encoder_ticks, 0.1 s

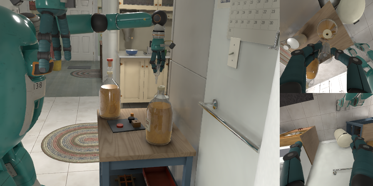R joints -27 113 65 115 -59 103 131, 297 -368 1154, 0 -1 -100, 0 100 -1, 126, tips 0 -75 146, 12 74 147, -12 74 147. L joints 93 53 -67 59 -89 96 -98, 600 292 1010, 1 1 -100, -55 -84 -1, 22, tips 0 19 144, 12 -19 146, -12 -20 146. Torso joints 477. Base. Camera 440 -906 1238, 7 96 -28, 100 -6 3
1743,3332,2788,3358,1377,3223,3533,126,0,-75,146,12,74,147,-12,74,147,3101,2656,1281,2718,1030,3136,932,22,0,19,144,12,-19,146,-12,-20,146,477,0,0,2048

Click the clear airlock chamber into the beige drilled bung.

1744,3332,2788,3358,1377,3223,3534,126,0,-75,146,12,74,147,-12,74,147,3111,2640,1280,2697,1028,3140,929,7,0,-6,132,12,1,138,-12,2,137,477,0,0,2048
